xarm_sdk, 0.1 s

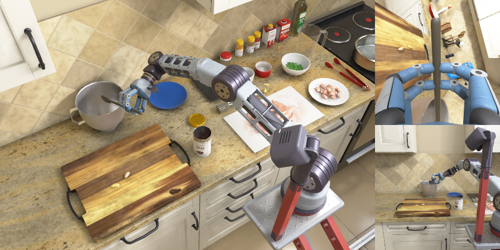R 860 443 251, -40 86 -32, 20 42 89, 5, tips 18 -11 129, 18 10 129, -18 9 128, -18 -11 128. Base. Camera -145 748 1339, 56 -33 -76, -52 -85 -2
arm.set_servo_cartesian([860.0, 443.1, 251.1, 109.7, -19.8, -161.9])
arm.set_gripper_position(34)
arm.move_thumb(18.4, -11.2, 128.6)
arm.move_index(18.4, 9.8, 128.7)
arm.move_middle(-18.4, 9.5, 128.4)
arm.move_ring(-18.4, -11.4, 128.2)
base.move(0.0, 0.0, 0.0)

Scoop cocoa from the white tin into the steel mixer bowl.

arm.set_servo_cartesian([860.2, 443.6, 251.0, 109.8, -19.9, -161.9])
arm.set_gripper_position(0)
arm.move_thumb(18.4, 5.0, 117.3)
arm.move_index(18.4, -17.1, 107.9)
arm.move_middle(-18.4, -17.2, 108.5)
arm.move_ring(-18.4, 14.8, 109.2)
